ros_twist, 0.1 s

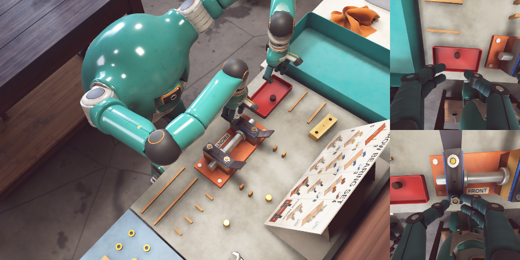R 396 53 110, -1 1 -100, -4 -100 -1, 19, tips 0 -18 145, 12 18 146, -12 18 146. L 420 238 142, -1 0 -100, -2 -100 0, 34, tips 0 26 145, 12 -25 146, -12 -25 147. Base. Camera 816 -483 1209, -39 32 -86, 76 64 -11

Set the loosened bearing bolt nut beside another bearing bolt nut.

right_twist: {linear: {x: 0.001, y: 0.000, z: 0.004}, angular: {x: 0.00, y: 0.00, z: -2.25}}
right_gripper: {position: 0.020}
right_thumb: {thumb_x: 0.000, thumb_y: 0.000, thumb_z: 0.000}
right_index: {index_x: 0.000, index_y: 0.000, index_z: 0.000}
right_middle: {middle_x: 0.000, middle_y: 0.000, middle_z: 0.000}
left_twist: {linear: {x: 0.000, y: 0.000, z: 0.000}, angular: {x: 0.00, y: 0.00, z: 0.00}}
left_gripper: {position: 0.034}
left_thumb: {thumb_x: 0.000, thumb_y: 0.000, thumb_z: 0.000}
left_index: {index_x: 0.000, index_y: 0.000, index_z: 0.000}
left_middle: {middle_x: 0.000, middle_y: 0.000, middle_z: 0.000}
cmd_vel: {linear: {x: 0.000, y: 0.000}, angular: {z: 0.00}}
